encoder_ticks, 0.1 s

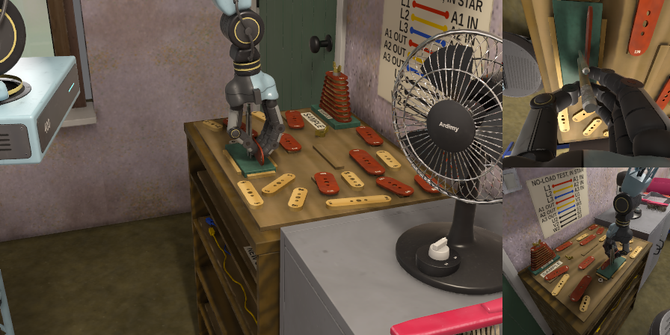R joints -46 42 -13 120 25 14 1, 545 320 74, 12 2 -99, 97 19 12, 0, tips 0 -13 175, 30 10 178, 0 9 178, -30 9 178. Torso joints 644. Camera 443 -1026 642, 6 90 -42, 100 -7 -1
1527,2527,1898,3413,2336,2205,2060,0,0,-13,175,30,10,178,0,9,178,-30,9,178,644

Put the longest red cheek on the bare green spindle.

1545,2536,1888,3364,2319,2285,2053,0,0,-5,172,30,4,176,0,6,177,-30,4,176,644
